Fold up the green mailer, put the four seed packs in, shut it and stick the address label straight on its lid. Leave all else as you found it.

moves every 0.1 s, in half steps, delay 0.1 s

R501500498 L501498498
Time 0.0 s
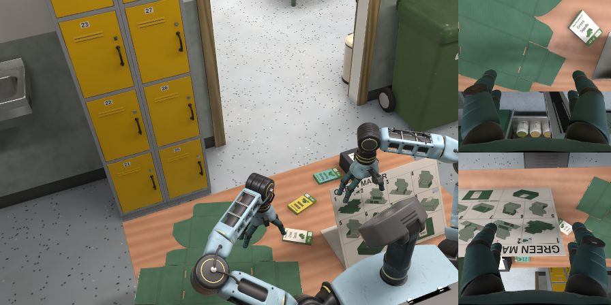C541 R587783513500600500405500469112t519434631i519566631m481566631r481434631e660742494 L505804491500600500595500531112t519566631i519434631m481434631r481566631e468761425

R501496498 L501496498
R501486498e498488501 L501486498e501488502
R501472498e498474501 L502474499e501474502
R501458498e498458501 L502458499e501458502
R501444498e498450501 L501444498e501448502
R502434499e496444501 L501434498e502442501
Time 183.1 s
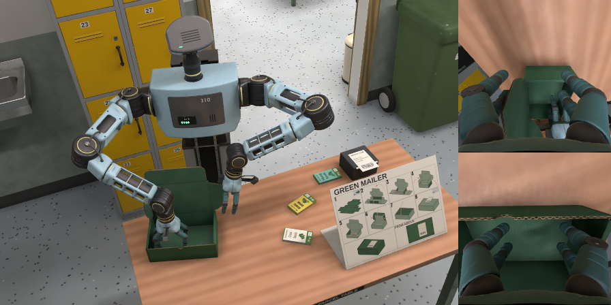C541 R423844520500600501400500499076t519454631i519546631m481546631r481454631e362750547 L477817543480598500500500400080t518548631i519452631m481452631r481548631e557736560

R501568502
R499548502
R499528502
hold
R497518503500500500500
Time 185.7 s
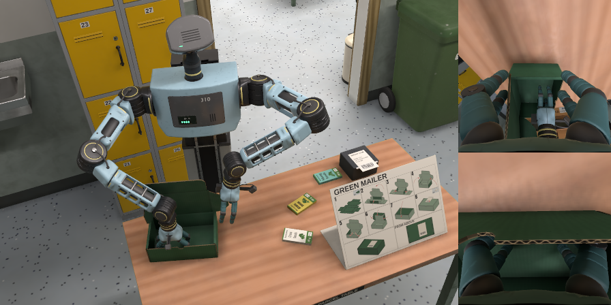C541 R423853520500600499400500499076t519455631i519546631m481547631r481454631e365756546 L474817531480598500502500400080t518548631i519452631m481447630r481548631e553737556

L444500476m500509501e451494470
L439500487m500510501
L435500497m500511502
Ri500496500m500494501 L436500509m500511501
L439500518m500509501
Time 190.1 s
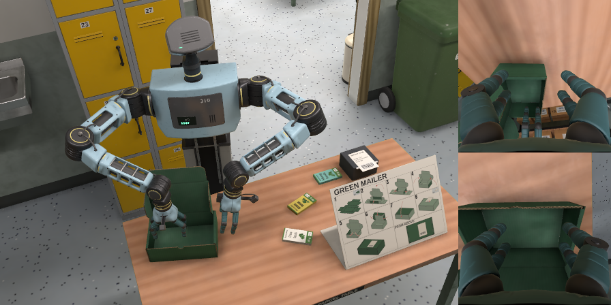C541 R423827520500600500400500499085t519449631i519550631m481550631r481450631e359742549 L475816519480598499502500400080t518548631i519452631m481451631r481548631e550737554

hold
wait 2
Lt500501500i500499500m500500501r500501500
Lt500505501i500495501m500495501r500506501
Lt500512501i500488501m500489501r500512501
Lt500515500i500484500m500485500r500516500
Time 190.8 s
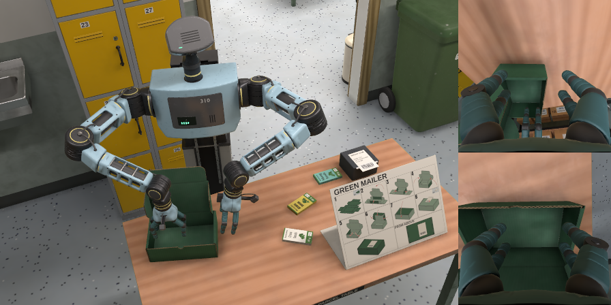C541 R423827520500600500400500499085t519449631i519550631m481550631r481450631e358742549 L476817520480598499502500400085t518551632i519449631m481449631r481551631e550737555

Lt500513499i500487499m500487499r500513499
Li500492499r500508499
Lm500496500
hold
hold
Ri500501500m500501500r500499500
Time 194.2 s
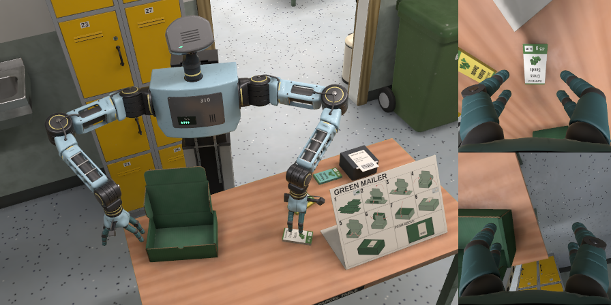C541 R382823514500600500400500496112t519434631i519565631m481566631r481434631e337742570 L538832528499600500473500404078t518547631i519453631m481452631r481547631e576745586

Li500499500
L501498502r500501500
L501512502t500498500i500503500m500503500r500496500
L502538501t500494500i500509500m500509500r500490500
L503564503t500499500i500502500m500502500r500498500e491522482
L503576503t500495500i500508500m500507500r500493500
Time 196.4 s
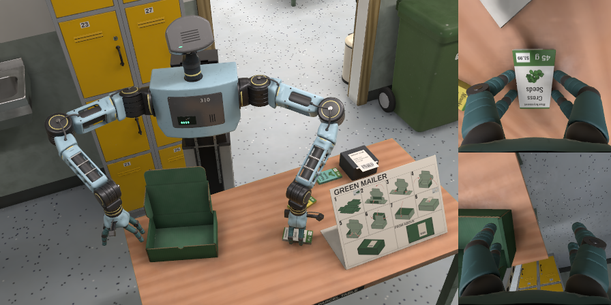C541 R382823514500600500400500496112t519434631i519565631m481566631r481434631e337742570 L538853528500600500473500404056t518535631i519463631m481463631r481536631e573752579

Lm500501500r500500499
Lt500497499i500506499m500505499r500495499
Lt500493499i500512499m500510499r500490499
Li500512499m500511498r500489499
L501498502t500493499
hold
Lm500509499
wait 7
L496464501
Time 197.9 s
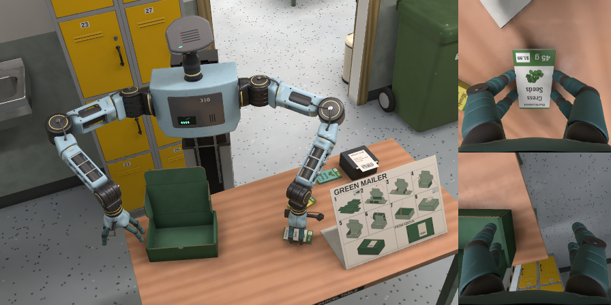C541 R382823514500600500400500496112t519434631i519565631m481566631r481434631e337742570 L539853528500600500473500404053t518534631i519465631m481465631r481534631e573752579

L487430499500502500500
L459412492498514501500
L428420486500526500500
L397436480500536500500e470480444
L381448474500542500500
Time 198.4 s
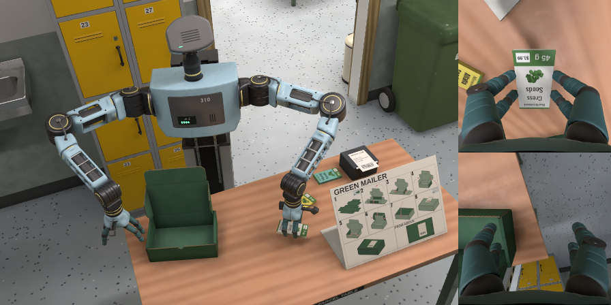C541 R382823514500600500400500496112t519434631i519565631m481566631r481434631e337742570 L532841527499600499465499406053t518533631i519465631m481465631r481534631e574748581

L371454473500544500500
L371456473500544500500
L369456473500544500500
L369456475500544500500
L369456475501544502500e415488423
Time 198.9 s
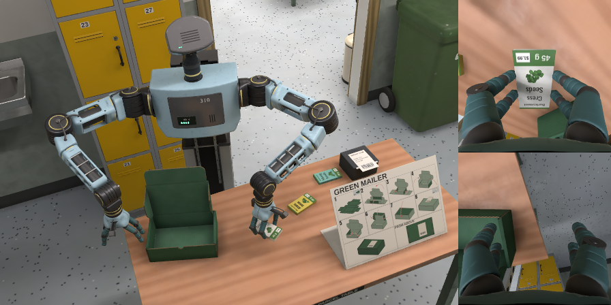C541 R382823514500600500400500496112t519434631i519565631m481566631r481434631e337742570 L506831521500600500439500421053t518533631i519465631m481465631r481534631e563745565

L369456473501544502500e411486431
L371456473499544502500e406488436
R501500502 L371458474498544501500e400490442
L371456474498544501500e395490449
L371456474498544501500
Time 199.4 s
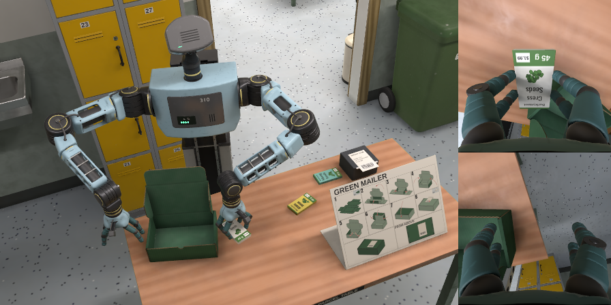C541 R382823514500600500400500496112t519434631i519565631m481566631r481434631e337741570 L479823515500600500417500444053t518533631i519465631m481465631r481534631e545743550

L369456473501544502500
L372458476501544502500
L376472492501542502500
L382488515499540502500
L399518548499536502500
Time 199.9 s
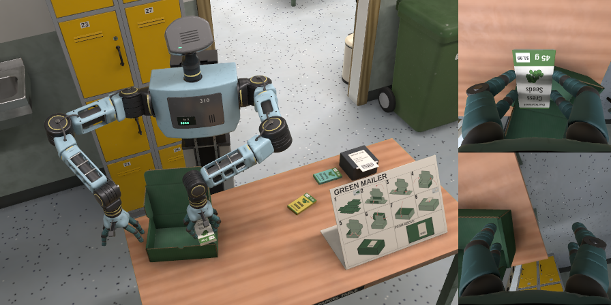C541 R382824513500600500400500496112t519434631i519565631m481566631r481434631e337742570 L452815510500600501404501472053t518533631i519465631m481465631r481534631e521742543

L416542574499530502500
L430560593498526501500
L437568598498524501500
L449578582499520502500
L466590557
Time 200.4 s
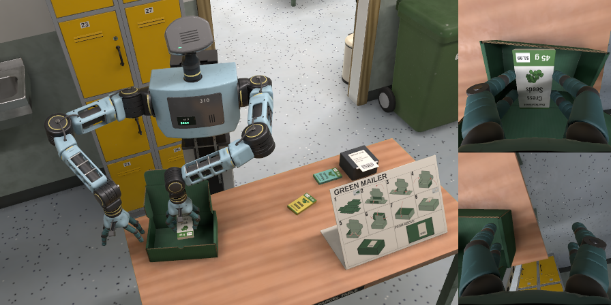C541 R382823514500600500400500496112t519434631i519565631m481566631r481434631e337742570 L435825526500600500400500493053t518533631i519465631m481465631r481534631e507747543

L482598532501506502500
L493600514
L500594506
L503584503
L503564503
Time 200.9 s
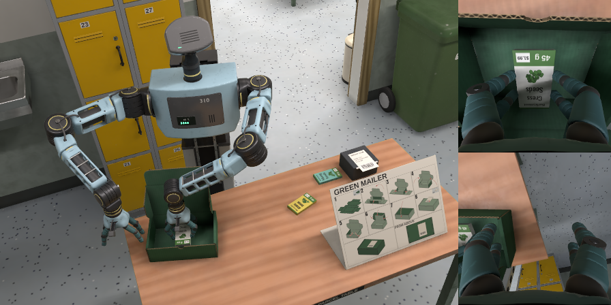C541 R382823513500600500400500496112t519434631i519565631m481566631r481434631e337742570 L431845531500600501400500497053t518533631i519465631m481465631r481534631e500757545

L502546501t500495499i500508499m500507499r500492499
L502524501t500498500i500503500m500502500r500497500
Lt500501500i500499500m500499500r500501500
L502502501t500503500i500497500m500497500r500503500
Lt500505500i500495500m500495500r500505500
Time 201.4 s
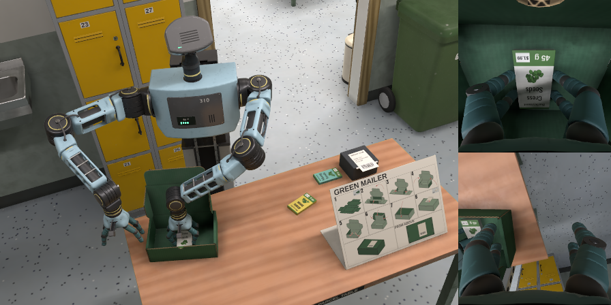C541 R382823514500600500400500496112t519434631i519565631m481566631r481434631e337742570 L431852531500600501400500497055t518535631i519463631m481464631r481535631e498763546

Lt500510500i500491500m500491500r500509500
Lt500507500i500494500m500494500r500507500
Li500497500
hold
hold
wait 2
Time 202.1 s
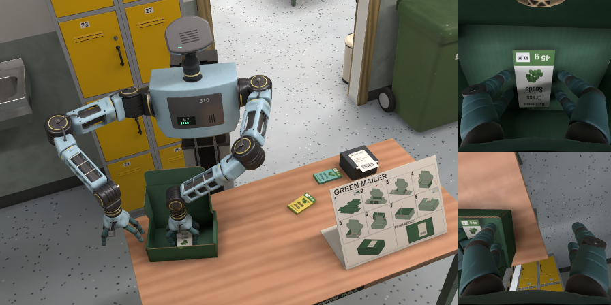C541 R382823514500600500400500496112t519434631i519565631m481566631r481434631e337742570 L431852531500600500400500497071t518543631i519457631m481457631r481543631e499763546

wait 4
L504498501
hold
hold
hold
L501462502
L502426501
L508396498
L516390490500502500500
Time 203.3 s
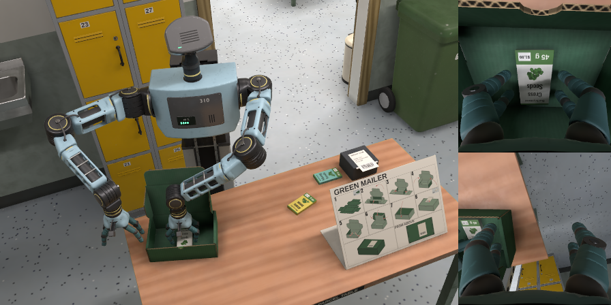C541 R382824513500600500400500496112t519434631i519565631m481566631r481434631e337742570 L432848531499600500400499497071t518543631i519457631m481457631r481543631e500760545

L537402467500506500500
L558418445500508500500
L579440423500512500500
L590456412502512499500
L597468406500514500500
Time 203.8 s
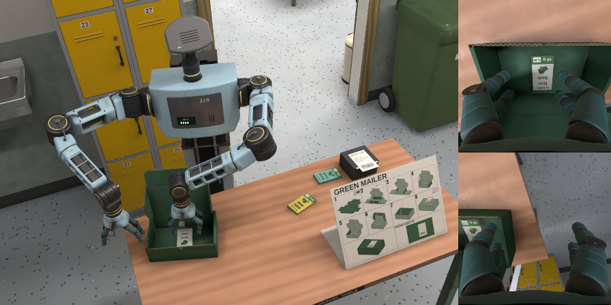C541 R382823514500600500400500496112t519434631i519565631m481566631r481434631e337742570 L439829523499600500400499501071t518543631i519457631m481457631r481543631e510749543

L600474411500514500500t500501500i500499500m500499500r500501500
L611480435499518498500e570482508
Re503494495 L621486466499522498500e586480512
L627496510499528498500t500501500r500501500
L624502547500530500500i500499500m500499500
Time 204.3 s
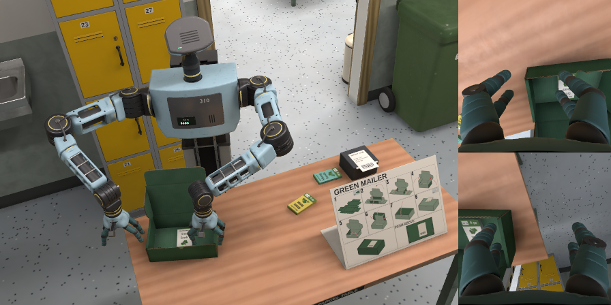C541 R382824513500600500400500496112t519434631i519565631m481566631r481434631e337742570 L460824507499600500401499512072t518544631i519456631m481456631r481544631e524746543

L619508574500530500500r500501500
L612510586500530500500t500501500i500499500m500499500r500502500
L611512588501530498500i500499500m500499500
L609512589501530498500t500501500
L609512589502530499500i500499500m500499500
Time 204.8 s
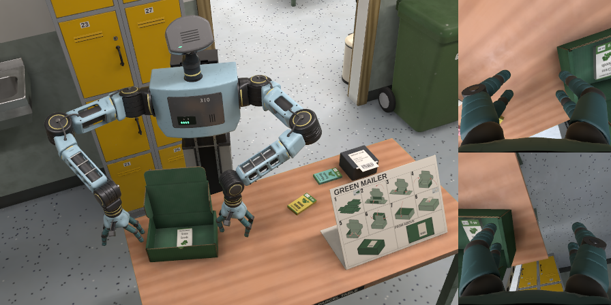C541 R382823514500600500400500496112t519434631i519565631m481566631r481434631e337741570 L484825519499600499406499533073t518545631i519455631m481455631r481545631e549743553

L611512590502530499500t500501500i500499500m500499500r500501500
L611512590502530499500e591498602
L611512590501530498500t500501500i500498500m500498500r500501500e583500610
L609512591501530498500t500501500
L607512589502530499500t500501500r500501500
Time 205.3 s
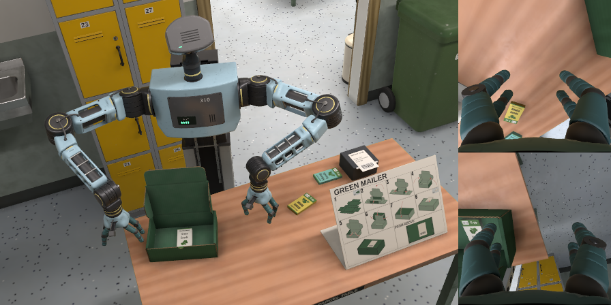C541 R382823514500600500400500496112t519434631i519565631m481566631r481434631e337741570 L507828536499600500415499552075t518546631i519454631m481454631r481546631e569743572

L609512589502530499500
L609512589502530499500t500501500i500499500m500499500r500501500
L611512590501530498500r500501500
L611512590501530498500t500501500i500499500m500499500e507518674
L611512590501530498500t500501500r500501500e490502670
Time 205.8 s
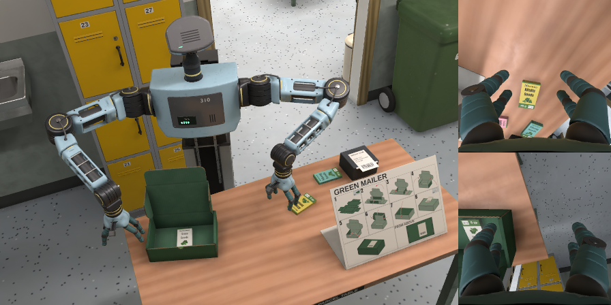C541 R382823514500600500400500496112t519434631i519565631m481566631r481434631e337741570 L529830554499600500428499569078t518547631i519453631m481453631r481547631e581748605

L606510586501528498500e476490651
L577508562501520498500
L543504536
hold
L505500503
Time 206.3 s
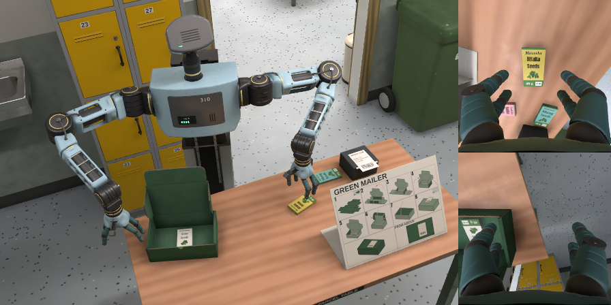C541 R382823514500600500400500497112t519434631i519565631m481566631r481434631e337741570 L547832568499600500441499581079t518548631i519453631m481453631r481547631e578748632

hold
L501500502499500498500
hold
hold
hold
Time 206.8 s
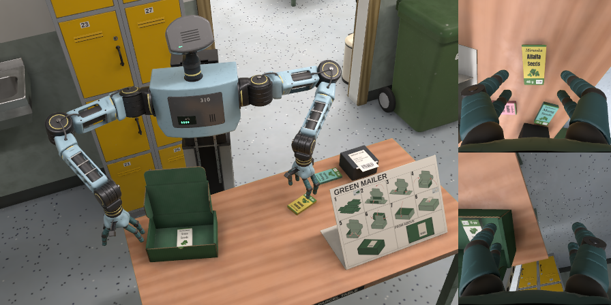C541 R382823514500600500400500496112t519434631i519565631m481566631r481434631e337741570 L548832569500600501441499581079t518548631i519453631m481453631r481547631e578748633

L501526502t500497500i500504500m500503500r500496500
L501552504t500494500i500509500m500508500r500491500
L501574504t500498500i500503500m500502500r500498500
L501578504t500494500i500508500m500508500r500493500e515496440
L501576504t500501500i500498500m500499500r500502500e514496436
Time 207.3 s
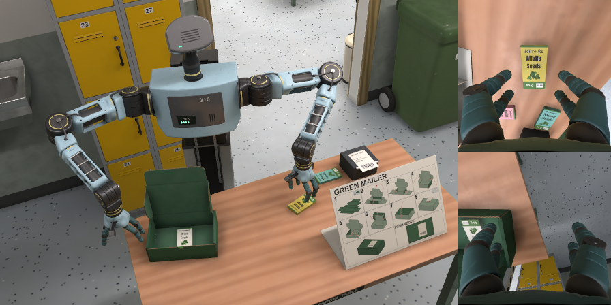C541 R382823514500600500400500496112t519434631i519565631m481566631r481434631e337741570 L548839569500600501441499581070t518544631i519458631m481457631r481542631e579747629

L499568504
L499554504t500502500
L499538502
hold
hold
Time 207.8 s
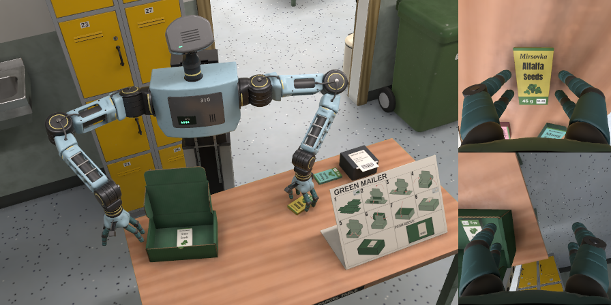C541 R382823513500600500400500496112t519434631i519565631m481566631r481434631e337741570 L548852569500600501441499581071t518544631i519456631m481457631r481544631e581748618

hold
L501500502t500495500i500505500m500504500r500496500
hold
Lt500495500i500505500m500504500r500496500
Lt500495500i500505500m500504500r500496500
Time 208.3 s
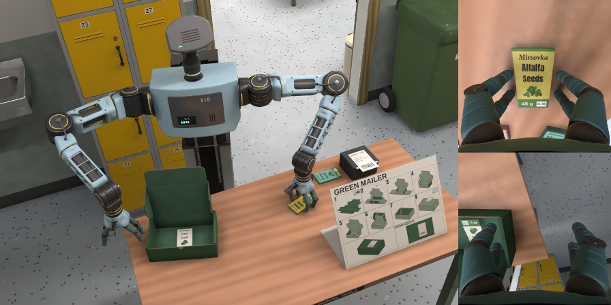C541 R382823514500600500400500496112t519434631i519565631m481566631r481434631e337741570 L548853569500600501441500581064t518540631i519460631m481459631r481541631e581748617

Lt500495500i500505500m500505500r500495500
Lt500495500i500505500
Lt500495500i500505500m500505500r500495500
Lt500499500i500501500m500505500r500495500
Lm500501500r500495500
Lt500498500i500502500m500502500r500498500
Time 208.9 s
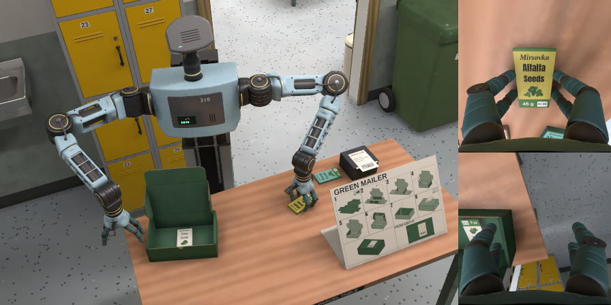C541 R382823514500600500400500496112t519434631i519565631m481566631r481434631e337741570 L548853569500600501441500581055t518535631i519464631m481464631r481535631e581748617

Lt500494499i500508499m500507499r500493499
Lt500492499i500512498m500512498r500490498
hold
hold
hold
Lm500510499
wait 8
L496498501
hold
hold
hold
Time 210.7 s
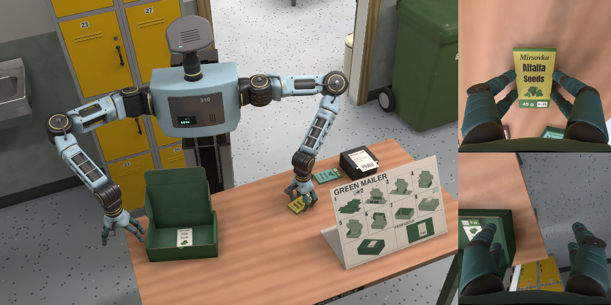C541 R382823514500600500400500496112t519434631i519565631m481566631r481434631e337741570 L548853569500600501441500581053t519534631i519465631m481465631r481534631e581748617

hold
L496462499
L488430493
L461416471500492500500
L430430448500482500500
L406450426500474500500
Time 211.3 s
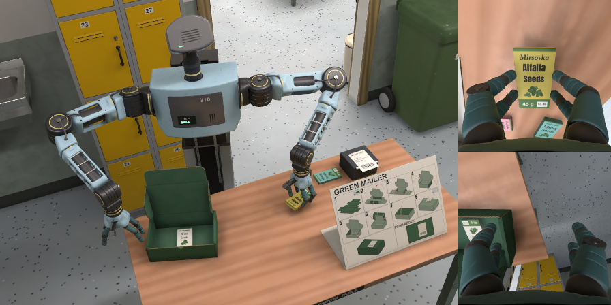C541 R382823514500600500400500496112t519434631i519565631m481566631r481434631e337741570 L545844567500600500439500580053t518534631i519465631m481465631r481534631e580747621

L392464415500470500500
L387470412500468500500
L386472415500468500500
L387472416498470501500
L387472416499470502500
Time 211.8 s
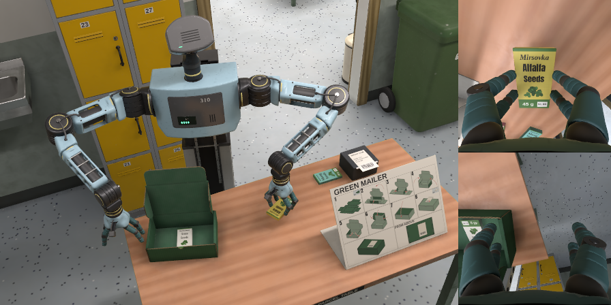C541 R382823513500600500400500496112t519434631i519565631m481566631r481434631e337741570 L523836549501600501424500565053t518534631i519465631m481465631r481534631e579750595

L386472415499470502500
L386474415499470502500e426506377
L386474415498470501500e415504384
L388474414498470501500e409498394
L388472414498468501500e404500406
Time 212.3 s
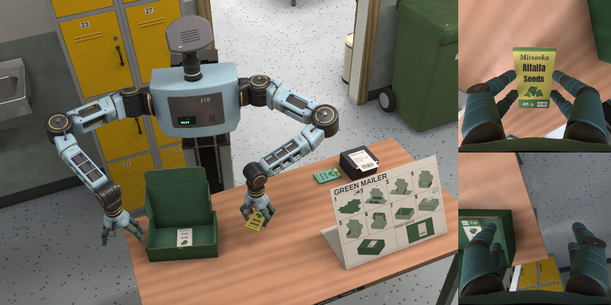C541 R382823513500600500400500496112t519434631i519565631m481566631r481434631e337741570 L500831532500600501412500547053t518534631i519465631m481465631r481534631e566752568

L388472414498468501500
L388472414498468501500
L388472414498470501500
L388474414499470502500
L390474420496470501500
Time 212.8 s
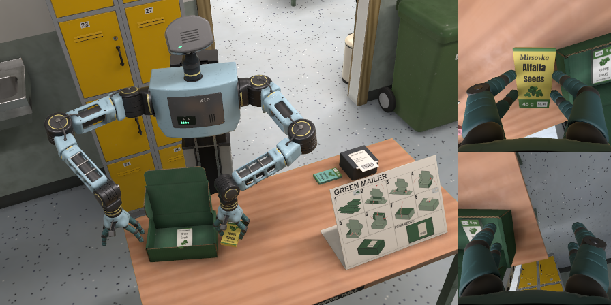C541 R382823513500600500400500496112t519434631i519565631m481566631r481434631e337741570 L477826514500600501404500527053t519534631i519465631m481465631r481534631e544753551

L386482452496472501500
L385492496496474501500
L389504542498478501500
L396512575498482501500
L401516595498484501500
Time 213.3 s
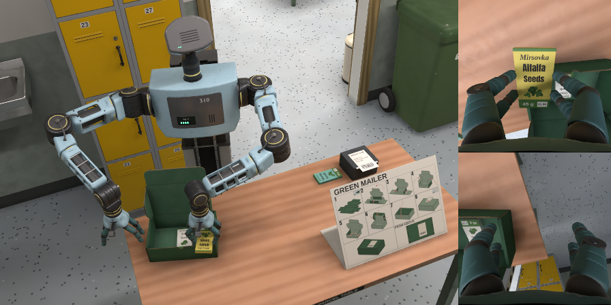C541 R382824513500600500400500496112t519434631i519565631m481566631r481434631e337741570 L453824509500600501400500508053t518534631i519465631m481465631r481534631e521754544

L403518602499486502500
L408528597499486502500
L420544588501488502500
L446566560
L472584534
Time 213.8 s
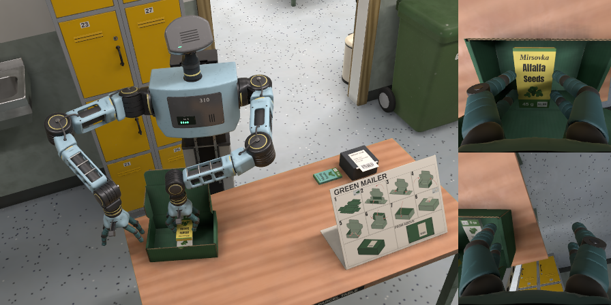C541 R382823514500600500400500496112t519434631i519565631m481566631r481434631e337741570 L434830528500600500400500498053t519534631i519465631m481465631r481534631e508758544

L492592515
L500588506
L503570503
L503550503498500501500t500495499i500508499m500508499r500493499
L502526501t500498500i500503500m500503500r500498500
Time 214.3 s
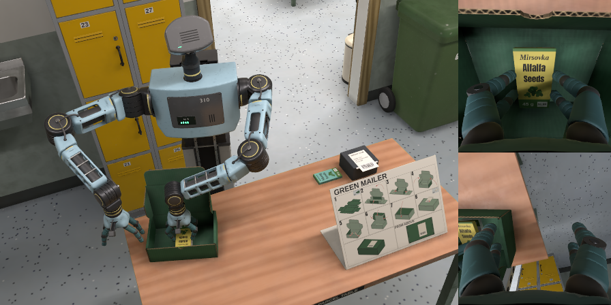C541 R382823513500600500400500496112t519434631i519565631m481566631r481434631e337741570 L431847531500600501400500498053t518534631i519465631m481465631r481534631e502767547

L502512501t500501500i500499500m500499500r500501500
Lt500503500i500497500m500497500r500503500
Lt500505500i500495500m500495500r500505500
Lt500509500i500491500m500491500r500509500
Lt500507500i500494500m500494500r500507500
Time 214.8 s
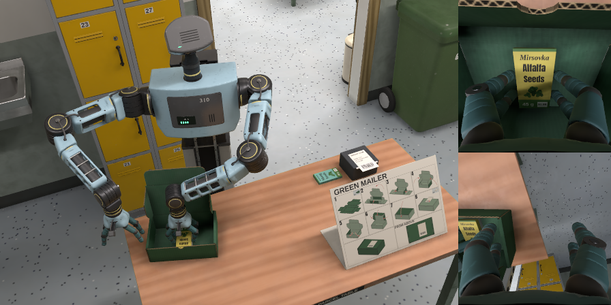C541 R382823514500600500400500496112t519434631i519565631m481566631r481434631e337741570 L431850531500600500400500497060t518538631i519462631m481462631r481538631e502768547

Lt500504500
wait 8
L505498503
hold
hold
hold
